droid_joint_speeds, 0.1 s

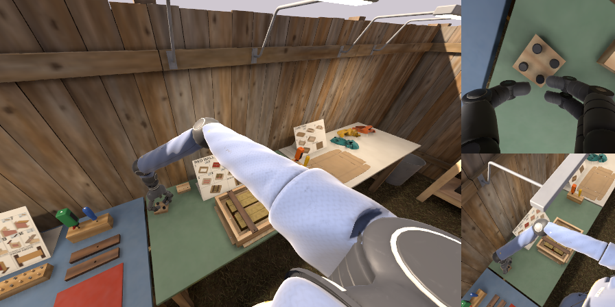R joints 86 1 -125 62 -56 11 -136, 870 67 61, 0 0 -100, 38 -92 0, 24, tips 0 -24 158, 15 22 160, -15 22 160. Torso joints 905. Base. Camera 136 -44 935, 71 -38 -60, -47 -88 0

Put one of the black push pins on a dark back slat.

[-0.12, -0.06, -0.03, -0.15, 0.04, -0.04, 0.04, 0.84, 0.000, 0.000, 0.000, 0.000, 0.000, 0.000, 0.000, 0.000, 0.000, 0.000, 0.000, 0.000, 0.00]
